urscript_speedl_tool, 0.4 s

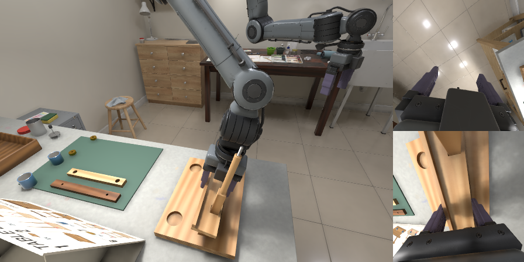R 37 420 351, -21 98 7, 93 22 -28, 59. L 488 274 659, 0 100 0, -87 0 -49, 94. Base. Camera 513, -2 56 83, 100 4 0

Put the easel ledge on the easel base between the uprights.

speedl(in_tool([0.000, 0.000, 0.024, 0.00, 0.00, 0.00]), a=5) # right
rq_move(117) # right
speedl(in_tool([0.000, 0.000, 0.000, 0.00, 0.00, 0.00]), a=5) # left
rq_move(0) # left
set_base([0.000, 0.000, 0.000])
